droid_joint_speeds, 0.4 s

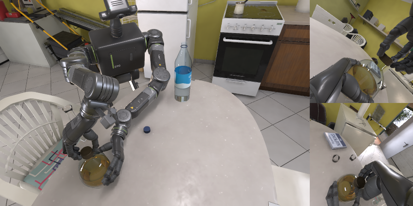R joints 125 8 -97 24 -117 108 -88, 727 -294 912, 0 0 -100, 5 -100 0, 34, tips 15 22 125, 21 71 126, 4 72 126, -12 71 122, -28 73 109. L joints 91 -16 -82 45 -6 -26 160, 724 -292 806, 30 -93 -20, -95 -30 1, 96, tips 16 13 122, 22 -109 123, 5 -108 125, -12 -105 122, -27 -100 105. Torso joints 95. Camera 1121 -207 1376, -71 28 -65, 41 91 -7

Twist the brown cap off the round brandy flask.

[0.00, 0.00, 0.00, 0.00, 0.00, 0.00, 0.00, 0.86, 0.009, 0.074, -0.034, -0.002, -0.034, -0.014, 0.002, -0.012, -0.008, 0.000, 0.000, 0.000, 0.000, 0.000, 0.000, 0.00, 0.00, 0.00, 0.00, 0.00, 0.00, 0.00, 0.04, 0.003, -0.002, 0.000, 0.000, 0.000, 0.000, 0.000, 0.000, 0.000, 0.000, 0.000, 0.000, 0.000, 0.000, 0.000, 0.000]
